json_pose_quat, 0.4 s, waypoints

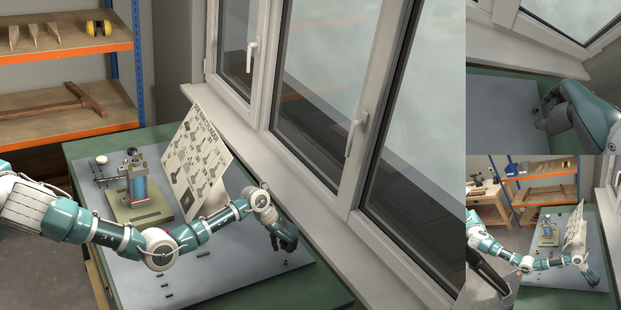R 545 -661 853, 0 0 -100, 24 -97 0, 14, tips 15 26 125, 15 67 125, 6 44 74, -10 40 66, -21 39 60. Base. Camera -525 -883 1920, 77 30 -56, 40 -92 6
{"arm": {"position": [0.545, -0.661, 0.853], "rotation": [0.001, 0.992, 0.123, 0.001], "gripper": 0.014, "thumb": [0.015, 0.026, 0.125], "index": [0.015, 0.067, 0.125], "middle": [0.006, 0.044, 0.074], "ring": [-0.010, 0.040, 0.066], "little": [-0.021, 0.039, 0.060]}, "base": [0.000, 0.000, 0.000]}

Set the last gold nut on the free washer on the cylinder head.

{"arm": {"position": [0.545, -0.678, 0.837], "rotation": [0.005, 0.996, 0.089, -0.001], "index": [0.014, 0.067, 0.125]}}
